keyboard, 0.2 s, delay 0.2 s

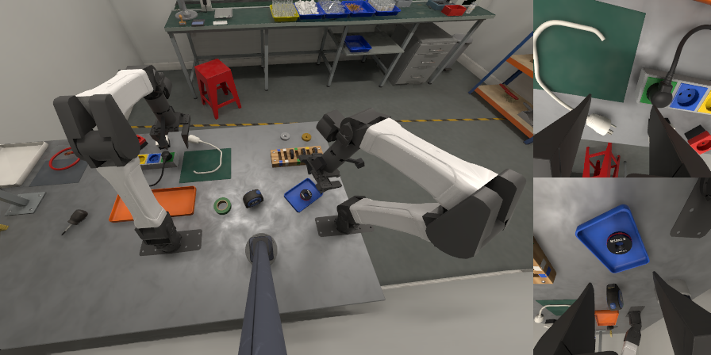R 171 525 298, -42 89 -15, 38 3 -92, 75. L -349 529 457, -2 100 1, -99 -2 -10, 75. Camera 630, 0 86 51, 100 0 0

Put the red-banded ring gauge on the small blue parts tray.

-
